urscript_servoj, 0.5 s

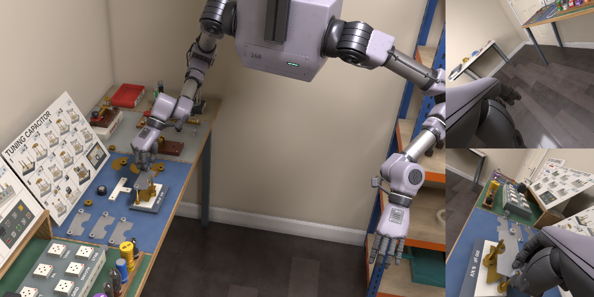R joints -44 26 124 -3 -41 40, 281 -359 100, 10 6 -99, 97 -21 8, 9, tips 15 35 125, 21 58 125, 5 59 125, -12 43 56, -28 40 51. L joints -46 62 117 12 -31 51, 328 449 126, 0 0 -100, -100 0 0, 96, tips 15 12 123, 26 -105 124, 5 -106 125, -16 -106 122, -40 -102 103. Torso joints 555. Base. Camera 1492 469 1158, -76 -34 -56, -43 90 4
servoj([-0.7627, 0.4541, 2.1720, -0.0600, -0.7080, 0.7018]) # right
rq_move(230) # right
set_thumb([0.015, 0.035, 0.125]) # right
set_index([0.021, 0.058, 0.125]) # right
set_middle([0.005, 0.059, 0.125]) # right
set_ring([-0.012, 0.043, 0.056]) # right
set_little([-0.028, 0.040, 0.051]) # right
servoj([-0.7980, 1.0791, 2.0488, 0.2159, -0.5483, 0.8906]) # left
rq_move(0) # left
set_thumb([0.015, 0.012, 0.123]) # left
set_index([0.026, -0.105, 0.124]) # left
set_middle([0.005, -0.106, 0.125]) # left
set_ring([-0.016, -0.106, 0.122]) # left
set_little([-0.040, -0.102, 0.103]) # left
set_torso([0.555])
set_base([0.000, 0.000, 0.0000])

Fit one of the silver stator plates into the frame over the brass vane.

servoj([-0.7333, 0.4263, 2.1375, -0.0235, -0.7142, 0.6372]) # right
rq_move(255) # right
set_thumb([0.016, 0.049, 0.121]) # right
set_index([0.021, 0.052, 0.123]) # right
set_middle([0.005, 0.052, 0.123]) # right
set_ring([-0.012, 0.042, 0.056]) # right
set_little([-0.027, 0.039, 0.051]) # right
servoj([-0.7996, 1.0819, 2.0481, 0.2141, -0.5464, 0.8947]) # left
set_base([0.000, 0.000, -0.0001])
